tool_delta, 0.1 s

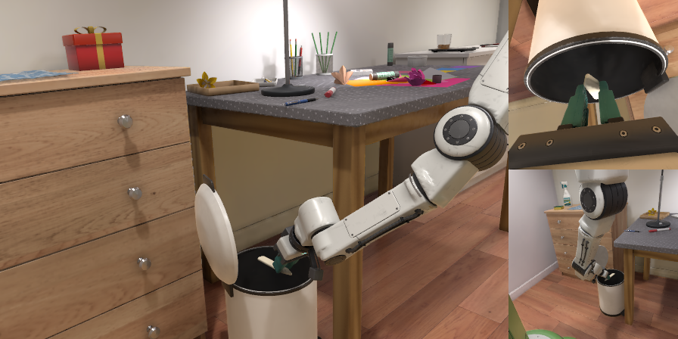R 45 542 984, -34 77 54, -85 0 -53, 21. Camera 919, -1 28 96, 100 5 0

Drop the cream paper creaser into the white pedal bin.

R500500500500500500518
